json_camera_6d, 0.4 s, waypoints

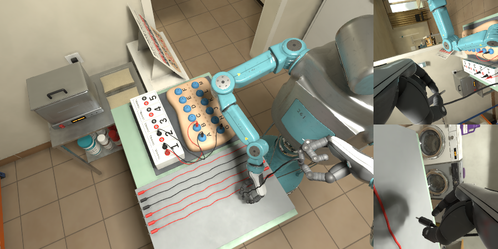R 240 295 924, -47 66 58, 55 74 -39, 15, tips 15 26 124, 15 69 125, 6 43 74. L 254 88 517, -82 30 48, 7 89 -45, 2, tips 17 -34 107, 19 -55 108, 6 -45 63. Base. Camera 1896, -3 -45 -89
{"right": {"position": [0.240, 0.295, 0.924], "rotation": [0.690, -0.137, 0.711, 0.550, 0.738, -0.392], "gripper": 0.015, "thumb": [0.015, 0.026, 0.124], "index": [0.015, 0.069, 0.125], "middle": [0.006, 0.043, 0.074]}, "left": {"position": [0.254, 0.088, 0.517], "rotation": [0.564, 0.338, 0.754, 0.067, 0.890, -0.450], "gripper": 0.002, "thumb": [0.017, -0.034, 0.107], "index": [0.019, -0.055, 0.108], "middle": [0.006, -0.045, 0.063]}, "base": [0.000, 0.000, 0.000]}

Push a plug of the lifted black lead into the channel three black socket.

{"right": {"position": [0.237, 0.296, 0.930], "rotation": [0.731, -0.130, 0.670, 0.605, 0.579, -0.547], "gripper": 0.015, "thumb": [0.015, 0.025, 0.124], "index": [0.016, 0.069, 0.125], "middle": [0.006, 0.044, 0.073]}, "left": {"position": [0.254, 0.088, 0.517], "rotation": [0.563, 0.338, 0.754, 0.067, 0.890, -0.450], "gripper": 0.000, "thumb": [0.017, -0.046, 0.101], "index": [0.022, -0.042, 0.098], "middle": [0.006, -0.045, 0.063]}, "base": [0.000, 0.000, 0.000]}
